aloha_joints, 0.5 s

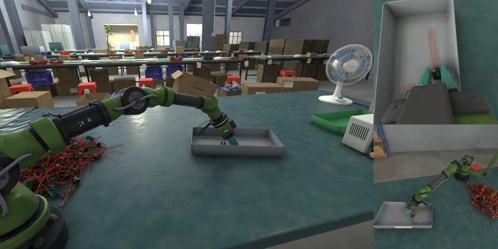R joints 10 74 -17 35 -23 55 33, 654 -259 774, 31 -46 -83, -82 -58 1, 28. Camera -55 -455 1175, 78 48 -40, 52 -85 0
[0.176, 1.296, -0.305, 0.609, -0.399, 0.963, 0.574, 0.30]

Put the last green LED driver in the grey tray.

[0.178, 1.208, -0.304, 0.598, -0.411, 1.070, 0.487, 0.30]
